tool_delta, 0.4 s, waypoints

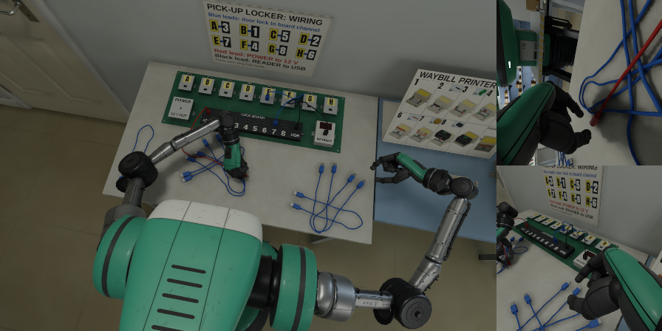R 397 840 258, -62 78 -8, -18 -4 98, 11, tips 15 28 124, 15 66 125, 7 43 74, -10 40 66, -21 40 59. L -18 1025 319, 57 79 -25, 40 0 92, 11, tips 15 -28 124, 15 -65 126, 6 -43 74, -10 -40 66, -21 -39 59. Base. Camera 1061, 0 95 32, 100 0 0

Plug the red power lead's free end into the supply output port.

R500500500500500500501t500500500i500500500m500500500r500500500l500500500 L501500526500501499501t500500500i500500500m500500500r500500500l500500500 B500500500
